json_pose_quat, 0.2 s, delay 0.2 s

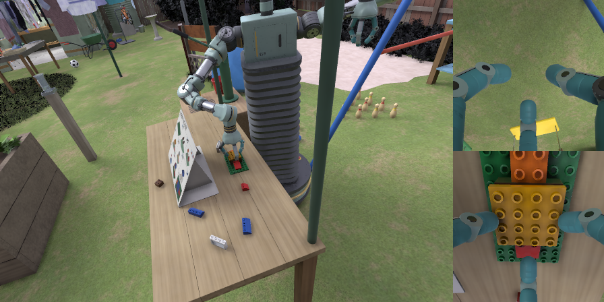R 469 -244 50, 5 -1 -100, 26 97 0, 57, tips 0 -40 142, 34 20 141, -26 15 139. L 306 359 468, 0 0 -100, -88 -47 0, 40, tips 0 28 147, 24 -14 147, -24 -14 147. Base. Camera 1417 -140 802, -79 -12 -60, -2 99 -16
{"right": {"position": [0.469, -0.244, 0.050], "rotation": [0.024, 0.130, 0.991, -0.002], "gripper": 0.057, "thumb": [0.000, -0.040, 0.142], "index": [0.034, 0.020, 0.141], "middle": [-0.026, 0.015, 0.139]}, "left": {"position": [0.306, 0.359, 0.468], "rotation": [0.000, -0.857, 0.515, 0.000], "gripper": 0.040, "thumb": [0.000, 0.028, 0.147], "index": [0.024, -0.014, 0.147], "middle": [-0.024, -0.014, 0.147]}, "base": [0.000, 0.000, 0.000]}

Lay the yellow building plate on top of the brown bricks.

{"right": {"position": [0.469, -0.244, 0.043], "rotation": [0.025, 0.130, 0.991, -0.001], "gripper": 0.041, "thumb": [0.000, -0.033, 0.140], "index": [0.029, 0.012, 0.139]}, "left": {"position": [0.306, 0.359, 0.469], "rotation": [0.001, -0.857, 0.515, 0.000], "index": [0.025, -0.014, 0.148]}}
